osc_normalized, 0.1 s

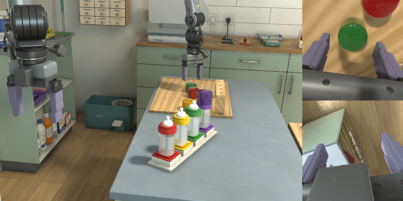R 369 -436 281, 0 0 -100, -94 -35 0, 94. L 126 618 86, 0 0 -100, -44 -90 0, 74. Base. Camera 1056 -884 605, -58 74 -35, 78 63 2

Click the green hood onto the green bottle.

[0.000, 0.000, 0.000, 0.000, 0.000, 0.000, -1.00, -0.001, -0.001, -0.067, 0.000, 0.000, 0.000, -0.56, 0.000, 0.000, 0.000]
